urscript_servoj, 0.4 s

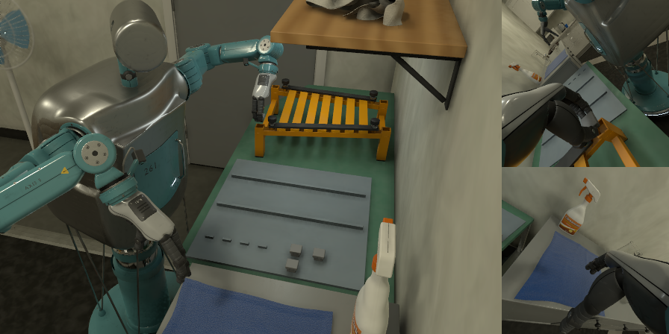R joints 141 86 -100 139 82 -92 63, 401 -340 263, 0 0 -100, 98 -21 0, 96, tips 15 -12 123, 21 106 124, 4 106 125. L joints 124 118 -99 123 122 -92 -66, 262 418 162, 0 0 -100, -23 97 0, 24, tips 15 -27 124, 23 -66 125, 6 -66 125. Torso joints 236. Base. Camera 792 -781 852, -35 75 -57, 91 42 -1
servoj([2.4687, 1.4928, -1.7438, 2.4218, 1.4234, -1.5987, 1.1012]) # right
rq_move(0) # right
set_thumb([0.015, -0.012, 0.123]) # right
set_index([0.021, 0.106, 0.124]) # right
set_middle([0.004, 0.106, 0.125]) # right
servoj([2.1649, 2.0623, -1.7253, 2.1504, 2.1292, -1.5972, -1.1523]) # left
rq_move(192) # left
set_thumb([0.015, -0.027, 0.124]) # left
set_index([0.023, -0.066, 0.125]) # left
set_middle([0.006, -0.066, 0.125]) # left
set_torso([0.236])
set_base([0.000, 0.000, 0.0000])

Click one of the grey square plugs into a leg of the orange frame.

servoj([2.4683, 1.4931, -1.7444, 2.4222, 1.4222, -1.5980, 1.1014]) # right
servoj([2.1574, 2.0663, -1.7397, 2.1530, 2.1174, -1.5822, -1.1627]) # left
rq_move(230) # left
set_thumb([0.018, -0.055, 0.113]) # left
set_index([0.022, -0.051, 0.120]) # left
set_middle([0.005, -0.051, 0.119]) # left
